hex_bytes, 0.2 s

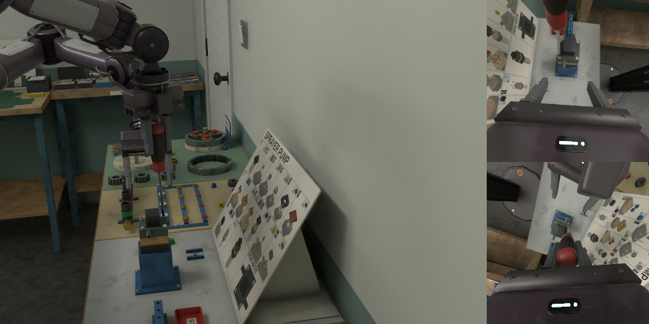R -184 348 1107, 0 100 1, 79 0 61, 29. L -223 459 1183, 9 82 -57, -99 -1 -17, 78. Base. Camera 646, -1 33 94, 100 3 0

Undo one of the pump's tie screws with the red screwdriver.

8038007BB806802835FFC80080080080080080049B800800800
